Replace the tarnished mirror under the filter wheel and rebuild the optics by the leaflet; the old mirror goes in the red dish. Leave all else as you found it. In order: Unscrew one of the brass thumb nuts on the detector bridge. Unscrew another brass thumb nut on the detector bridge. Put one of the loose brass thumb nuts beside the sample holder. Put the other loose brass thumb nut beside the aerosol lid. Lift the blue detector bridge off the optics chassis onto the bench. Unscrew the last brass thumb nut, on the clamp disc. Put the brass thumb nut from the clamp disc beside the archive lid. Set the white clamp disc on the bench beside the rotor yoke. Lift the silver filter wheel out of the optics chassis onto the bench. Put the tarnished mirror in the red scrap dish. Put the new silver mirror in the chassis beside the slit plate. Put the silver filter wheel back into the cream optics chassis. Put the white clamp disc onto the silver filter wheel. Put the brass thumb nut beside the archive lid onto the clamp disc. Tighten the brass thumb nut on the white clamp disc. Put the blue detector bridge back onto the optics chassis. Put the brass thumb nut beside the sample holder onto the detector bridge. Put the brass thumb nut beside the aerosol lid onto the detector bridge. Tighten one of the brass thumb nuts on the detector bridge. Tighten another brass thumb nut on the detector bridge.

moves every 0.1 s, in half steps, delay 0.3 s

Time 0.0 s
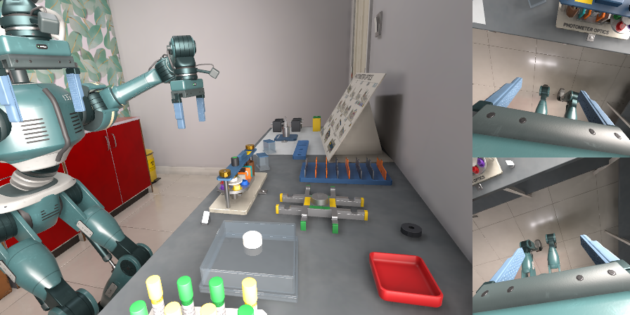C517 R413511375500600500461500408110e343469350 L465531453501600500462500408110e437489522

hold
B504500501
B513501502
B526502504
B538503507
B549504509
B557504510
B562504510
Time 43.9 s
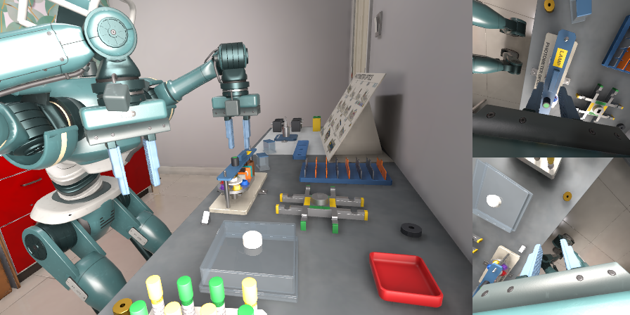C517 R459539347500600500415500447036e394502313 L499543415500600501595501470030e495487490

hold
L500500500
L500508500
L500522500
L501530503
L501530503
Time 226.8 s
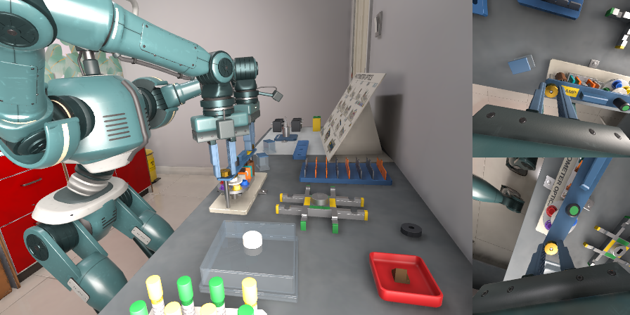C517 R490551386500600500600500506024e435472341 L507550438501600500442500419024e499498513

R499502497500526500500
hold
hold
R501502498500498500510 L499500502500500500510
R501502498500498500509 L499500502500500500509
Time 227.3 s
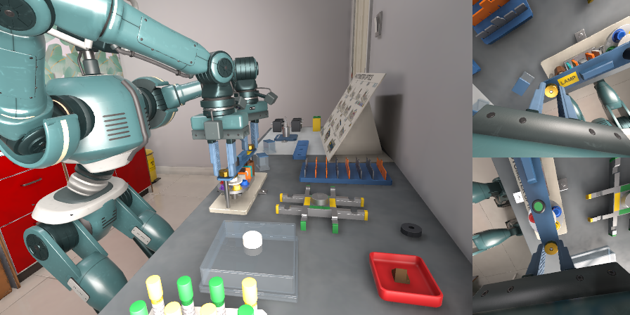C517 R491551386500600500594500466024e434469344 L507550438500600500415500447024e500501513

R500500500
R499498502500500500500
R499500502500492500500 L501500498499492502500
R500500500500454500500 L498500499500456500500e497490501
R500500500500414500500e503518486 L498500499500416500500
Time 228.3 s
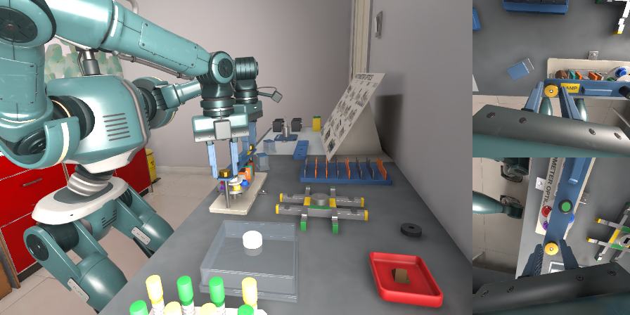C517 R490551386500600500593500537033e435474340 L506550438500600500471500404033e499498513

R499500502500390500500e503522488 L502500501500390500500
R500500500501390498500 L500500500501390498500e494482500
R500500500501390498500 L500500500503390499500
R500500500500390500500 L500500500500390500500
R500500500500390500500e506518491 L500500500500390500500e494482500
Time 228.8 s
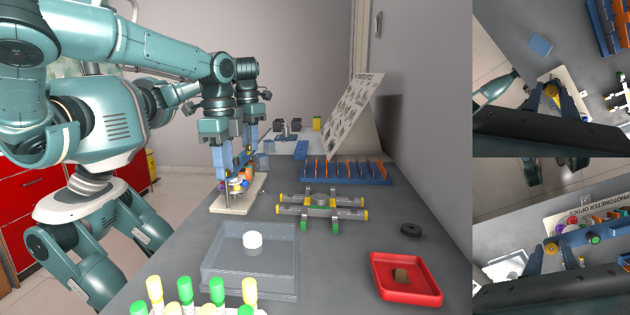C517 R490551386500600500508500600033e436481336 L506550438500600500572500431033e498494513

R500500500500390500500 L499500502500390500500
R500500500500392500500 L498500499500392500500
R501502498500392500500 L500500500500392500500e493480497
R500500500500390500500 L500500500502390501500
R500498500500390500500e503512497 L500498500502390501500
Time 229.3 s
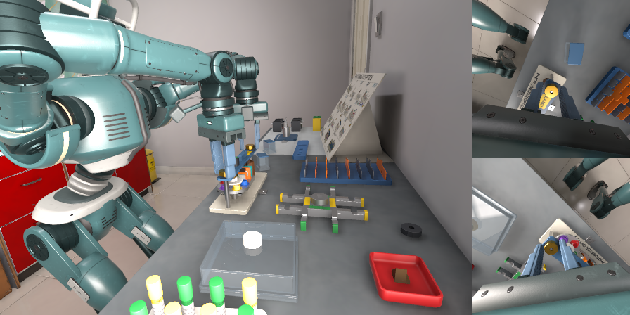C517 R490551386500600500427500568033e438487333 L506550438500600500599500514033e497490513

R500500500500390500500 L500500500500390500500
R500500500500390500500 L500500500501390498500
R500500500500390500500 L500500500503390499500e490476492
R502500501500392500500 L501500498500392500500
R500500500500392500500e503508499 L500500500500392500500
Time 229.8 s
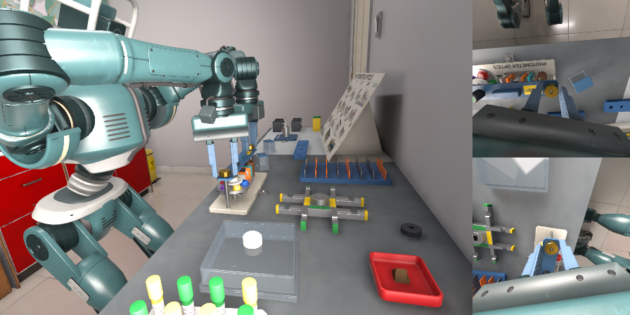C517 R490551386500600500407500464033e439491332 L506550438500600500531500595033e495484512

R500500500500392500500 L500500500502392501500
R500500500500390500500 L500498500502390501500e487472490
R500502500500390500500 L500500500500390500500
R500500500501396498500 L500500500501398498500
R500500500500434500500 L500500500500434500500
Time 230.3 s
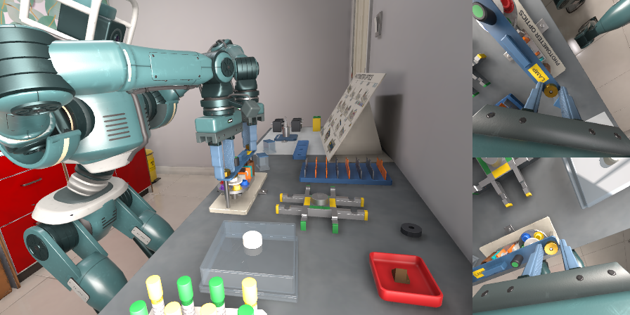C517 R490551386500600500470500405033e440495331 L506550438500600500445500583033e492478509

L500500500500474500500
R499500502500496500500
L500500500
hold
R500500500500502500467 L500500500500500500467
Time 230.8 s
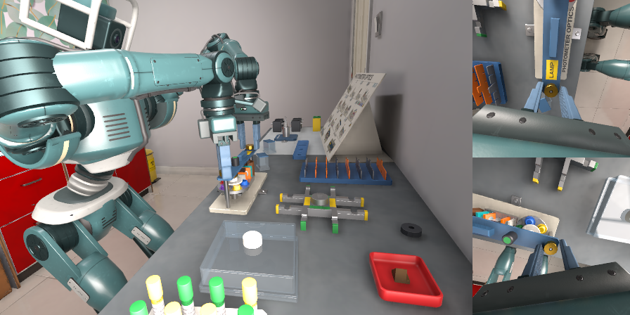C517 R490551386500600500519500402033e440498331 L507550438500600500412500547033e490475508

hold
R501500498500500500500
hold
R501500498500506500500 L498500499500508500500
R501500498500542500500e499486504 L498500499500544500500
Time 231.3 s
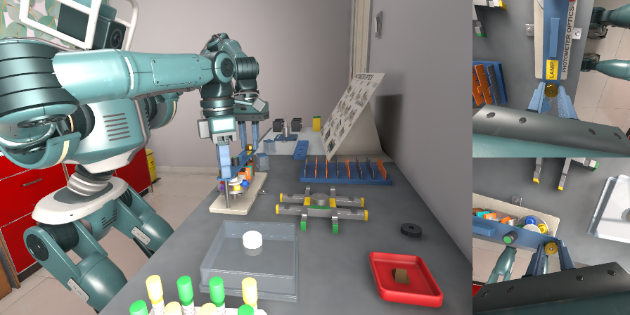C517 R490551386500600500518500402023e440498330 L507550438500600500412500547024e490475508

R501500498500582500500 L498500499500582500500
R501500498500602500500 L500500500500600500500
R501500498500606500500 L500500500499606502500
R501500498500606500500 L500500500499606502500e510520506
R501500498500606500500 L500500500500604500500
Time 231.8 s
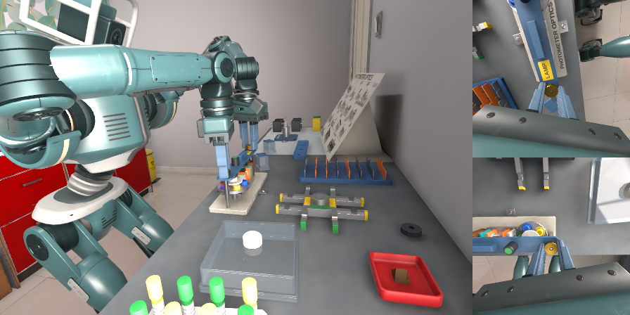C517 R490551386500600500471500404023e439495331 L507550438500600500444500583024e492478510

R501500498500604500500e496482505 L500500500500602500500
R501500498500608500500 L500500500500606500500
R501500498500606500500 L500500500499604502500
R501500498500606500500e496482505 L500500500499604502500e507516505
R501500498500604500500 L500500500497604501500
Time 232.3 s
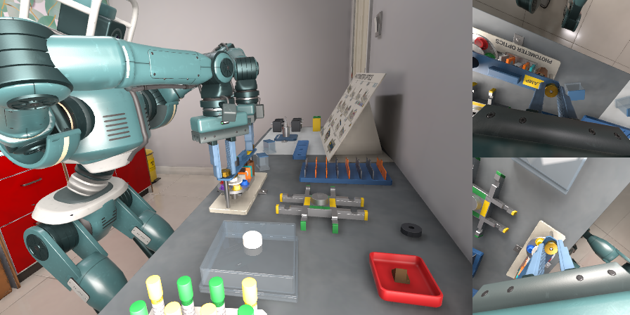C517 R490551386500600500402500479023e439491332 L507550438500600500545500589024e495484511

R501500498500604500500 L500500500497604501500
R500500500500606500500 L500500500497604501500
R500500500500608500500e495478507 L500500500499604502500
R500500500500604500500 L500500500499604502500
R500500500500604500500 L500500500499604502500e504512501
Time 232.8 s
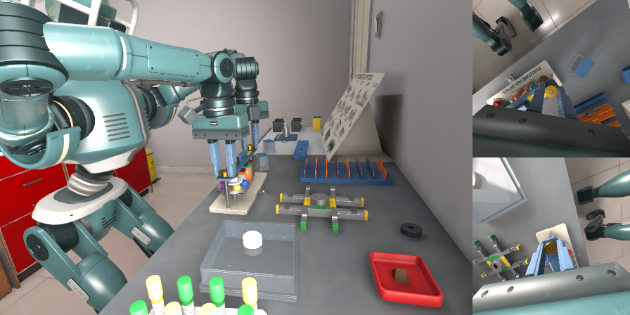C517 R490551386500600500426500568023e438488333 L507550438500600500599500515024e497489512

R500500500500604500500 L500500500499604502500
R500500500500604500500e494478509 L500500500499604502500
R500502500500604500500 L500500500499604502500
R500502500500606500500 L500500500499606502500
R500502500500606500500e493476512 L500500500499606502500
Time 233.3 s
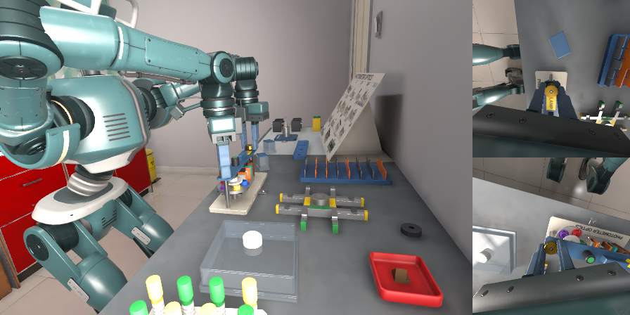C517 R490551386500600499513500599023e437482335 L507550438501600500569500428024e498493513

R500502500500604500500 L500500500499604502500e502508501
R500502500500604500500 L500500500500604500500
R500502500502606501500 L498500499500606500500
R500502500502608501500 L497500501500608500500
R501500498500602500500 L500500500500600500500
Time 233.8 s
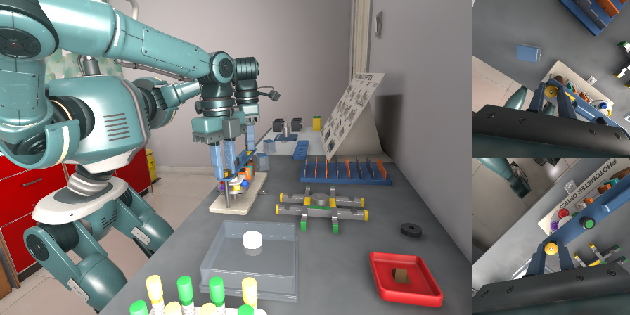C517 R490551386500600500588500548024e436476339 L507550438500600500482500402024e499497513

R501500498500564500500e496478516 L500500500500564500500
R500500500500526500500 L500500500500528500500
hold
hold
R500500500500502500512 L500500500500500500512
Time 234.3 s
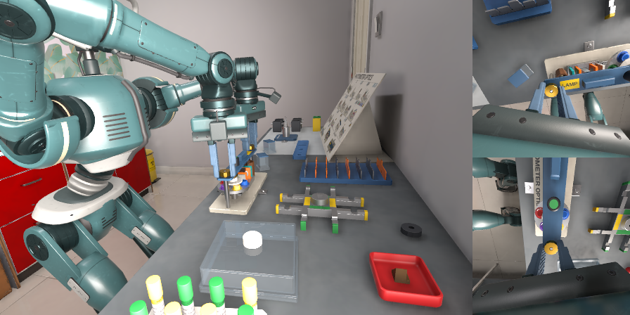C517 R490551386500600500600500493024e435471342 L506550438500600500431500427024e500500513

hold
hold
hold
hold
hold
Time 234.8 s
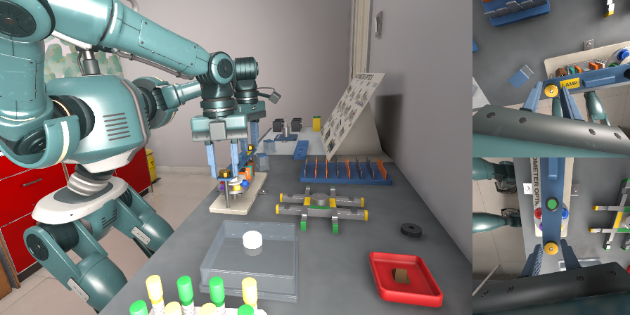C517 R490551386500600500600500492036e435471342 L506550438500600500431500427036e500500513

R500486500 L500488500
R498470499500500500540 L499472502500500500540
R490452487500500500540 L500454515500498500540
R479444472500500500540 L501448535500496500540
R463460448500500500540 L501462563500490500540e478482556
R448484427500500500540 L500484586500486500540
R439496415500498500540e424534426 L501496600500484500540
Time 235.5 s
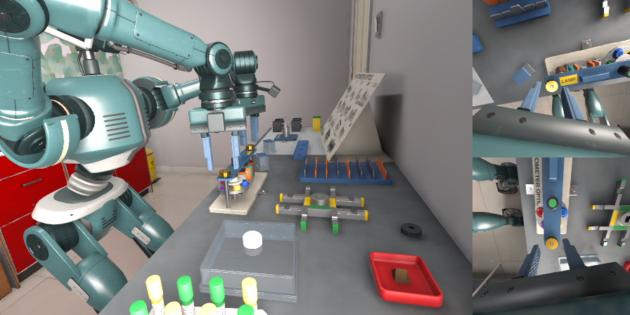C517 R488542383500600500600500492058e429468340 L507542441500600500432500427054e498497516

R438498414499498502534e422554421 L501496604502482501538
R438498412499500502500e423562430 L499496603502482501500
R440498413e418560441 L500496601501484503500
R443498421e423562451 L500496595500484500500
R449500430e433558464 L500498584500486500500
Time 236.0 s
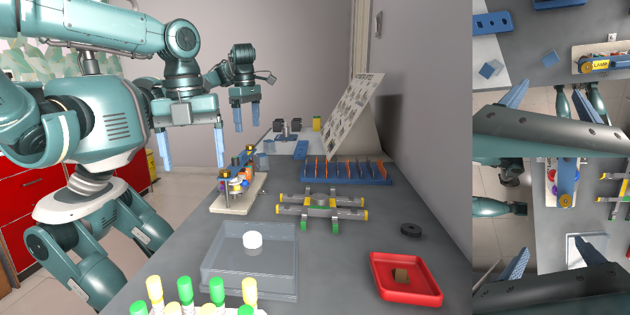C517 R473540362500600500600500492103e409478322 L507539467500600500444500417099e488499539

R462500446 L499498562502490501500
R476500464 L501498541502494501500
R489500480 L501498520
hold
hold
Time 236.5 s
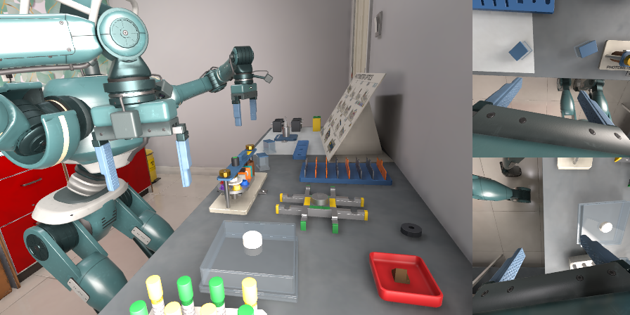C517 R461540346500600500600500492110e393491314 L507538486500600500453500412110e477503553

hold
hold
hold
hold
hold
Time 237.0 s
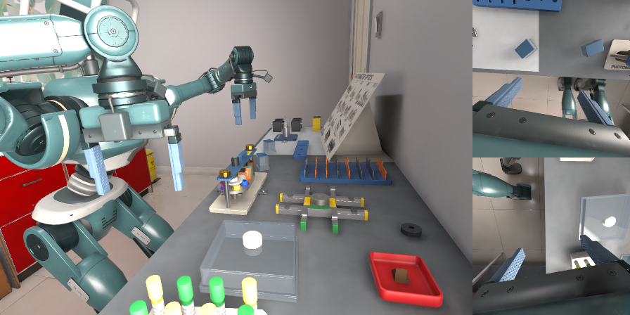C517 R460540345500600500600500492110e392491314 L507538487500600500453500412110e477503553

hold
hold
hold
hold
hold
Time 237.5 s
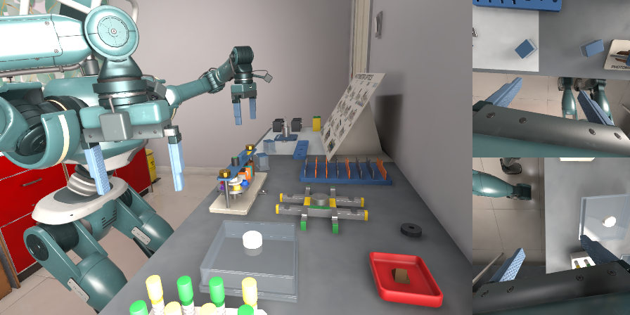C517 R460540345500600500600500492110e392491314 L507538487500600500453500412110e477503553

done
